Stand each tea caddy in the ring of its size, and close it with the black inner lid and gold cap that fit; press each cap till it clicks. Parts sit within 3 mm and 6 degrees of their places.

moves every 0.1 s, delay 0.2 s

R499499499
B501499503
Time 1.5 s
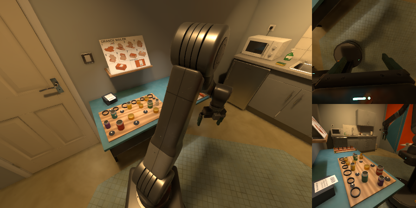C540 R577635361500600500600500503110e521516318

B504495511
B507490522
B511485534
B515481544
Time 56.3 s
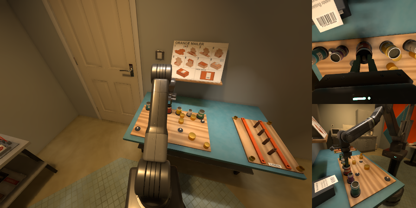C540 R528672449500600499597500475030e504560377

R500494499
R499484498
R492479493
R480481485
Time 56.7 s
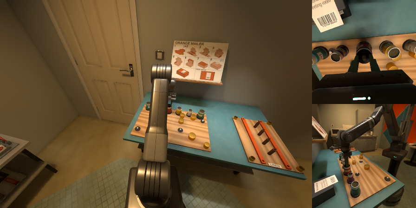C540 R528669449500600499597500475030e504558376

R470492478
R465508473
R468525475
R477538482
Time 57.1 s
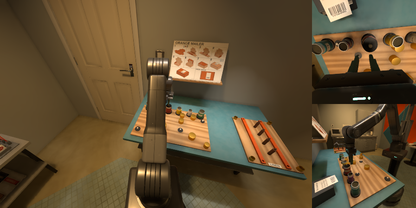C540 R517666440500600500597500475030e498550371

R487540490
R494531495
R498518497
R500507498
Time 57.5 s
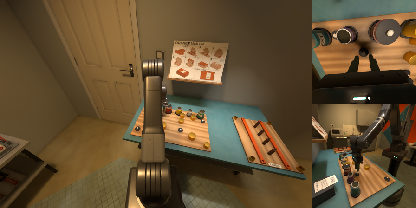C540 R510682435500600499597500475030e494555374

R500501500501500500500
R500499500
hold
R500502499
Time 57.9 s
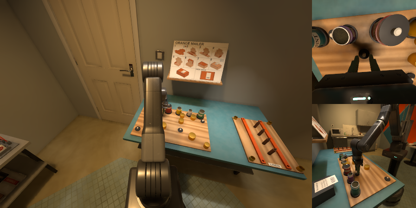C540 R510684435500600500597500475030e494556375

R500509500
R500513500
R500512500
R500507499
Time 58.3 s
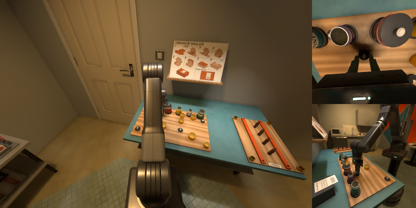C540 R510687435500600500597500475030e494558377

R500502499
R500500499
hold
hold
R500499499500500500470
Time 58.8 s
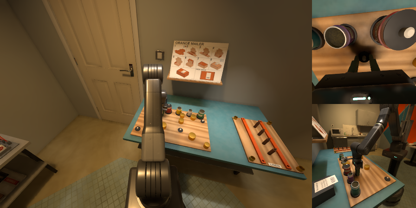C540 R510690435500600500597500475030e494560378

hold
hold
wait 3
R500494499
R500486499
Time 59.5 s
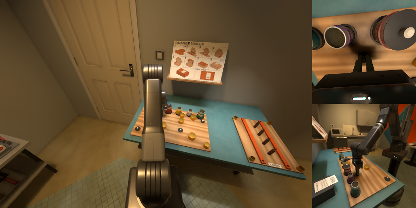C540 R510689435500600500597500475010e494560378

R502474500
R505462500
R512456501
R521456503
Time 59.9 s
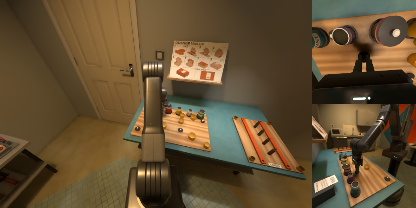C540 R511679436500600500597500475010e495553373

R531465505
R541477506
R547488508
R549498509
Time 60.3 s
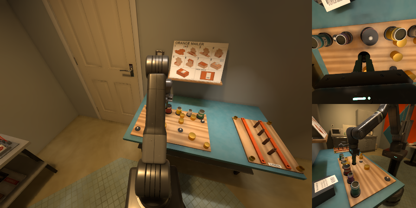C540 R527663438500600500597500475010e502548369

R548504508
R546508507
R538509506
R526511504
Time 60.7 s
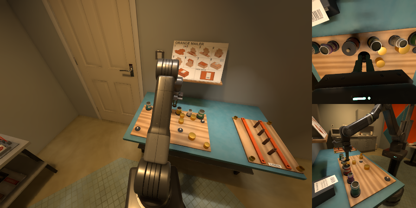C540 R545665442500600500597500475010e513554372

R513508502
R505503500
hold
R499499499
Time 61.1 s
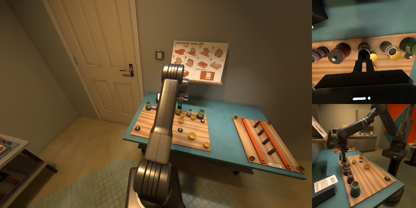C540 R553669443500600500597500475010e518559374

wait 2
R499502499
R498505499
R499506499
R499506499
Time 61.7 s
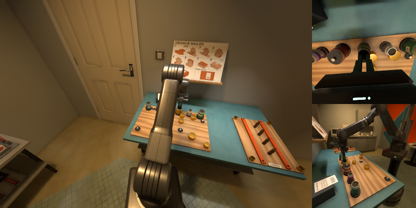C540 R552670443500600500597500475010e518559374

R499506499
R499505499
hold
hold
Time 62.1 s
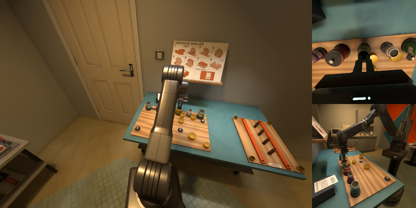C540 R552673443500600500597500475010e518561375

hold
R499500499500500500520
hold
hold
hold
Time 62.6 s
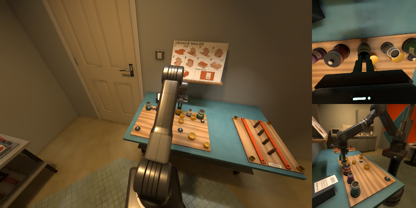C540 R552673443500600500597500475021e518561375

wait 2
R500495499
R500488499
R499486491
R497491478
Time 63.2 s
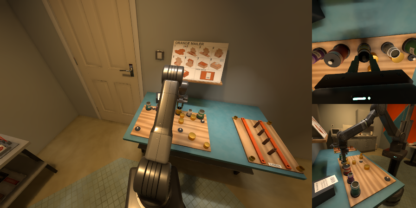C540 R552672443500600500597500475030e518560374

R496497465
R496504457
R496508453
R496510452
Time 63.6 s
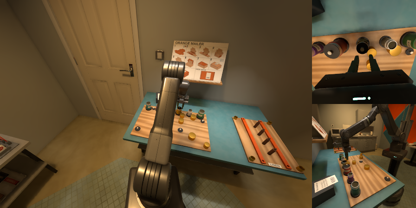C540 R551670432500600500597500475030e517550368

R496511451
R496512452
R496513454
R496516456
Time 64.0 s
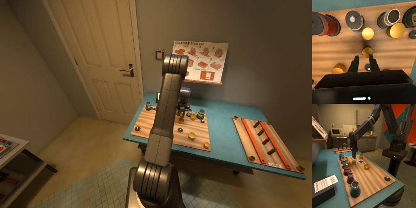C540 R549675409500600500597500475030e518543362

R497516464
R498515476
R498511488
R499505496
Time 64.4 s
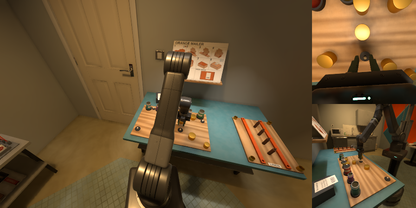C540 R548682395500600500597500475030e520542360

hold
hold
R499506498
R500513498
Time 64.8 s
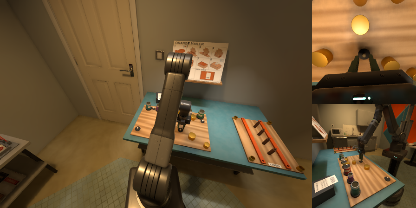C540 R548684393500600500597500475030e520543361

R500514498
R500510499
R499505499
hold
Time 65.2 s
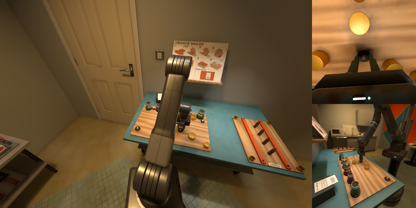C540 R548689392500600500597500475030e521547364

hold
hold
R499499499500500500470
hold
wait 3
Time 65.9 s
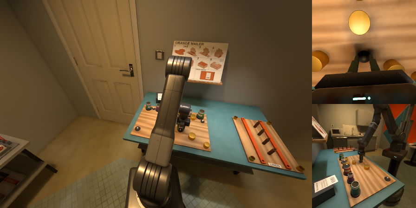C540 R548690392500600500597500475030e521547364

hold
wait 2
R498496501
R495490504
R487484512
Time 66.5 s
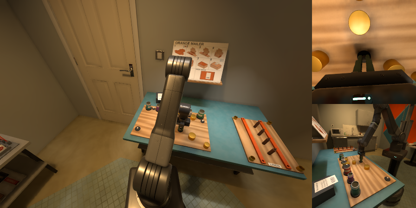C540 R548689393500600500597500475010e521547364

R476482523
R467483531
R463486534
R463487535
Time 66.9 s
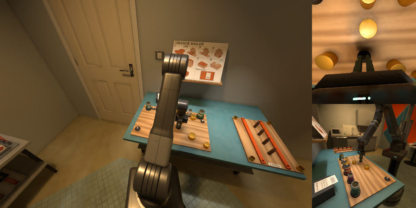C540 R541683400500600500597500475010e513544364

R463487535
R463488536
R463489536
R462489536
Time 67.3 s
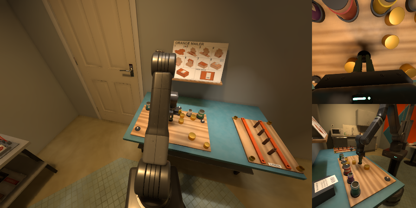C540 R523677418500600499597500475010e502545366

R462488536
R463488535
R463489535
R463489536
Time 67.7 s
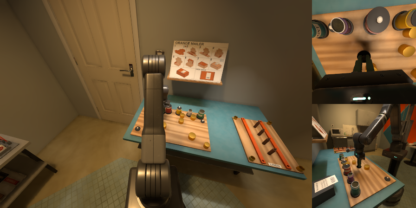C540 R509673432500600499597500475010e492549370

R463490536
R463491535
R464493535
R469496530
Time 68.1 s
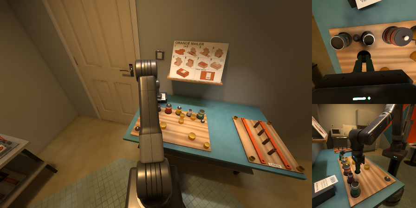C540 R492669448500600499597500475010e483556375

R478501521
R487503511
R496502504
hold
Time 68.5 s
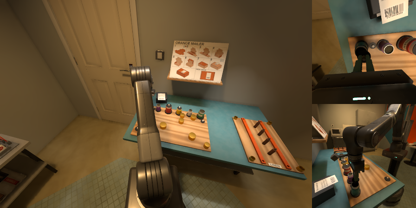C540 R481668460500600499597500475010e478565379

hold
hold
hold
hold
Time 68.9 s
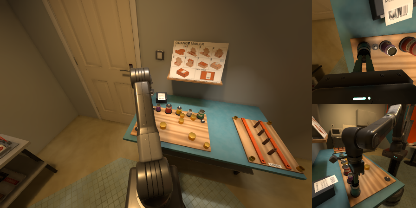C540 R480669461500600500597500475010e478565379

hold
R501499499
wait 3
R500502499
R500505499
R500507499
R500506499
R500506499
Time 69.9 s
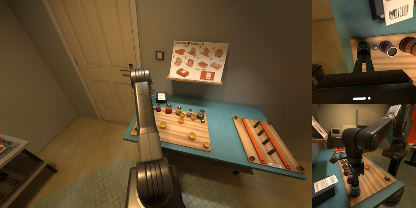C540 R480671461500600500597500475010e478566380

R500505499
hold
R501500499
hold
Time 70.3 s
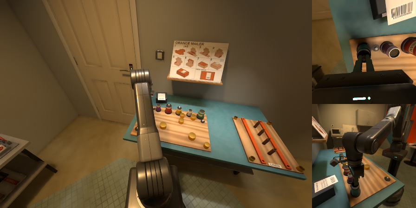C540 R480673461500600500597500475010e478568380

hold
R500500499500500500520
hold
hold
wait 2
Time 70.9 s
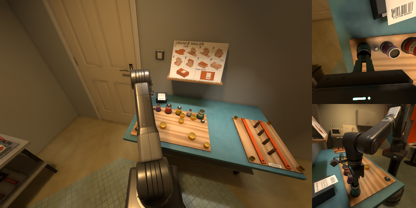C540 R480673461500600500597500475025e478568381

hold
R500495499
R500489497
R497487488
R492492473
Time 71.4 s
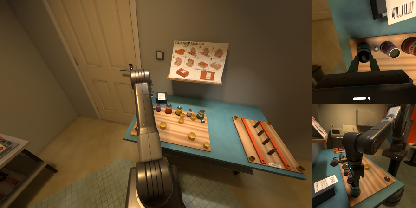C540 R480672461500600500597500475030e478566380

R488498461
R486502454
R486505451
R485507451
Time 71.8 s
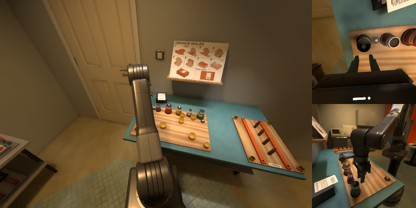C540 R476670448500600500597500475030e475554372

R485508451
R485508451
R486509451
R486510452
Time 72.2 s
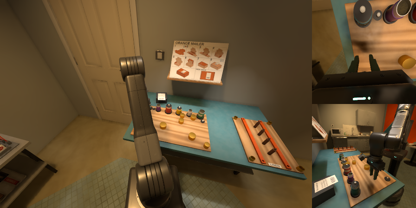C540 R469673427500600500597500475030e470545363

R486512453
R486514454
R489515462
R493514475
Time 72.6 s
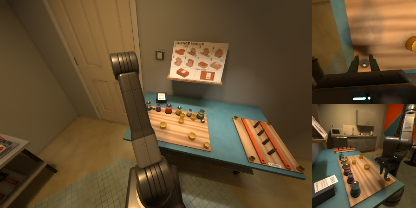C540 R462679404500600500597500475030e464541357

R497511487
R499505494
hold
hold
